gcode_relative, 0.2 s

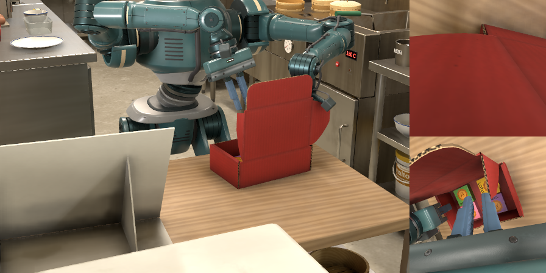R 550 -35 196, 32 24 -92, -6 -96 -27, 14. L 529 137 56, -1 0 -100, 13 -99 0, 10. Base. Camera 1891 -652 680, -87 34 -36, 36 93 0

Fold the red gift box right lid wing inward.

T1 G91 G1 X-3.5 Y-3.0 Z20.3 A7.1 B6.1 C-10.7 S17.1
T2 G91 G1 X0.4 Y0.0 Z-0.3 A0.0 B0.0 C0.0 S8.3
